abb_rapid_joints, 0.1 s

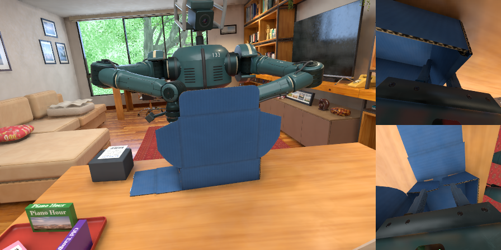R joints 92 33 -103 96 -90 77 148, 477 -129 85, 2 0 -100, -100 -9 -2, 58. L joints 80 32 -102 115 -132 79 96, 452 96 41, 44 3 -90, -9 100 -1, 33. Torso joints 373. Base. Camera 1118 -109 377, -96 2 -29, 4 100 -7
T_ROB_R: MoveAbsJ [92.5,32.9,-103.2,95.8,-89.8,77.5,147.6], vmax, fine, tool0;
T_ROB_R: g_MoveTo 58.4;
T_ROB_L: MoveAbsJ [79.7,32.4,-102.1,114.9,-132.3,78.9,95.9], vmax, fine, tool0;
T_ROB_L: g_MoveTo 32.6;
Set_torso [372.8];
Set_base [0.0,0.0,0.0];

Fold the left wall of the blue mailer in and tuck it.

T_ROB_R: MoveAbsJ [92.0,32.9,-103.5,95.6,-90.0,77.2,147.4], vmax, fine, tool0;
T_ROB_R: g_MoveTo 58.6;
T_ROB_L: MoveAbsJ [80.1,30.4,-102.8,113.6,-131.5,81.7,95.3], vmax, fine, tool0;
T_ROB_L: g_MoveTo 27.6;
